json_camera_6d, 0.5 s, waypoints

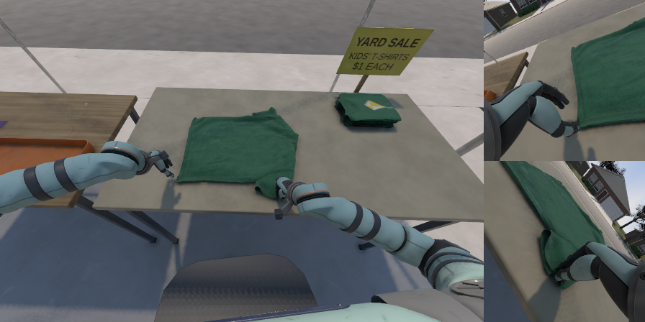R 129 116 609, -1 57 82, -23 -80 56, 0, tips 13 34 106, 18 43 106, 3 40 106. L -240 29 592, 36 55 76, 42 63 -65, 37, tips 13 -14 104, 17 -64 105, 3 -65 105. Base. Head -6 49. Camera 577, 1 -58 -82
{"right": {"position": [0.129, 0.116, 0.609], "rotation": [-0.973, 0.185, -0.138, -0.230, -0.799, 0.555], "gripper": 0.000, "thumb": [0.013, 0.034, 0.106], "index": [0.018, 0.043, 0.106], "middle": [0.003, 0.040, 0.106]}, "left": {"position": [-0.240, 0.029, 0.592], "rotation": [0.835, -0.550, 0.006, 0.419, 0.629, -0.655], "gripper": 0.037, "thumb": [0.013, -0.014, 0.104], "index": [0.017, -0.064, 0.105], "middle": [0.003, -0.065, 0.105]}, "base": [0.000, 0.000, 0.000], "head": [-0.098, 0.849]}

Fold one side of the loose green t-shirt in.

{"right": {"position": [0.129, 0.118, 0.610], "rotation": [-0.973, 0.184, -0.139, -0.230, -0.798, 0.557], "gripper": 0.000, "thumb": [0.019, 0.077, 0.080], "index": [0.015, 0.016, 0.090], "middle": [0.005, 0.025, 0.097]}, "left": {"position": [-0.230, 0.030, 0.598], "rotation": [0.968, -0.248, -0.039, 0.171, 0.764, -0.622], "gripper": 0.037, "thumb": [0.013, -0.014, 0.104], "index": [0.018, -0.064, 0.105], "middle": [0.003, -0.065, 0.105]}, "base": [0.000, 0.000, 0.000], "head": [-0.100, 0.848]}
